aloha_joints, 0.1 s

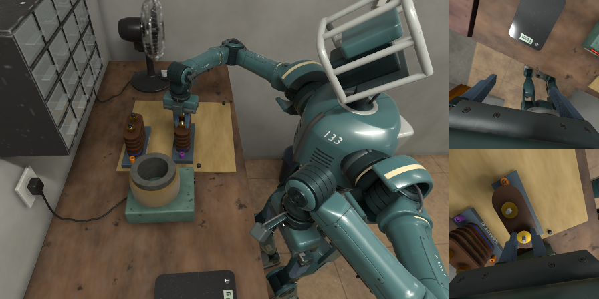R joints 83 66 -75 108 -91 99 159, 430 -325 1044, 0 -1 -100, -88 47 0, 26. L joints 109 63 -76 123 -65 110 -114, 329 248 1178, 0 -1 -100, 0 -100 1, 110. Torso joints 444. Base. Camera 562 462 1747, -25 -64 -72, -95 30 6
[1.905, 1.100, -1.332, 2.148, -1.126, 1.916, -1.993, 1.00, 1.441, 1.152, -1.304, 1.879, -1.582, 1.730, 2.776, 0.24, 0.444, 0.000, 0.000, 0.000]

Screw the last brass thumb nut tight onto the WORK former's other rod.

[1.906, 1.098, -1.331, 2.147, -1.125, 1.917, -1.992, 1.00, 1.458, 1.153, -1.324, 1.877, -1.576, 1.724, 2.862, 0.38, 0.443, 0.000, 0.000, 0.000]
